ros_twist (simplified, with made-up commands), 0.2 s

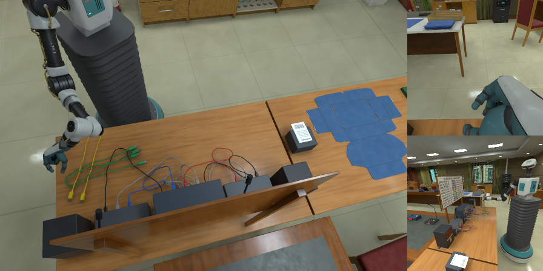R 447 -534 175, 42 -45 -79, -73 -68 0, 15, tips 15 26 124, 15 68 125, 6 43 74, -10 40 66, -21 40 59. Base. Camera 1058 -407 1231, -27 37 -89, 70 71 8

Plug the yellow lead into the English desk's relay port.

twist: {linear: {x: 0.011, y: 0.013, z: -0.200}, angular: {x: 0.00, y: 0.00, z: 0.00}}
gripper: {position: 0.014}
thumb: {thumb_x: 0.000, thumb_y: 0.000, thumb_z: 0.000}
index: {index_x: 0.000, index_y: 0.000, index_z: 0.000}
middle: {middle_x: 0.000, middle_y: 0.000, middle_z: 0.000}
ring: {ring_x: 0.000, ring_y: 0.000, ring_z: 0.000}
little: {little_x: 0.000, little_y: 0.000, little_z: 0.000}
cmd_vel: {linear: {x: 0.000, y: 0.000}, angular: {z: 0.00}}
